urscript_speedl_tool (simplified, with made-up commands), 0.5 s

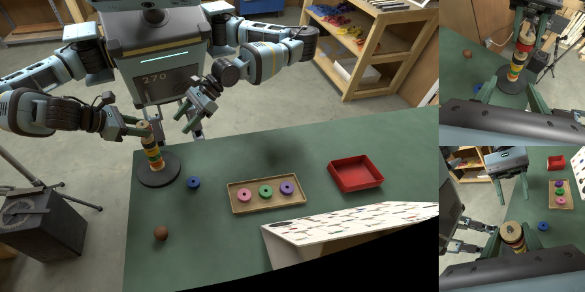R -244 494 518, 68 62 41, 52 0 -86, 44. L -137 519 561, -69 61 -39, -49 1 87, 62. Camera 709, -2 75 66, 100 3 0

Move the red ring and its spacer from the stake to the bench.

right: speedl(in_tool([0.000, 0.000, 0.000, 0.00, 0.00, 0.00]), a=5)
right: rq_move(190)
left: speedl(in_tool([0.020, 0.024, -0.017, 0.03, 0.00, -0.02]), a=5)
left: rq_move(111)
